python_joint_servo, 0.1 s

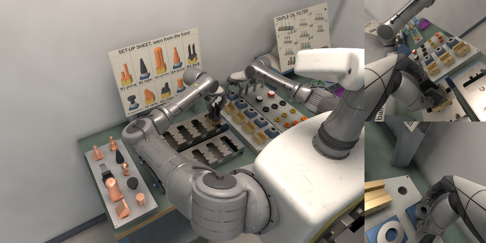R joints 37 43 -27 71 62 -56 -17, 750 -389 53, 0 0 -100, 87 50 1, 39, tips 14 22 134, 26 78 136, 7 77 136, -11 44 71. L joints 66 18 -63 88 75 -60 -15, 608 -158 159, 2 -1 -100, -1 100 -1, 32, tips 15 -27 134, 26 -75 135, 8 -76 136, -11 -47 60. Torso joints 867. Base. Camera -81 415 975, 61 -35 -71, -50 -86 0
right.servo_j([0.639, 0.744, -0.467, 1.247, 1.084, -0.985, -0.292])
right.gripper.move(0.039)
right.move_thumb(0.014, 0.022, 0.134)
right.move_index(0.026, 0.078, 0.136)
right.move_middle(0.007, 0.077, 0.136)
right.move_ring(-0.011, 0.044, 0.071)
left.servo_j([1.151, 0.308, -1.096, 1.529, 1.301, -1.046, -0.266])
left.gripper.move(0.032)
left.move_thumb(0.015, -0.027, 0.134)
left.move_index(0.026, -0.075, 0.135)
left.move_middle(0.008, -0.076, 0.136)
left.move_ring(-0.011, -0.047, 0.060)
torso.move(0.867)
base.move(0.000, 0.000, 0.000)

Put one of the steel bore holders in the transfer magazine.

right.gripper.move(0.031)
right.move_thumb(0.015, 0.026, 0.134)
right.move_index(0.026, 0.075, 0.136)
right.move_middle(0.007, 0.071, 0.136)
right.move_ring(-0.011, 0.044, 0.070)
left.move_thumb(0.015, -0.026, 0.134)
left.move_middle(0.008, -0.075, 0.136)
left.move_ring(-0.011, -0.046, 0.060)
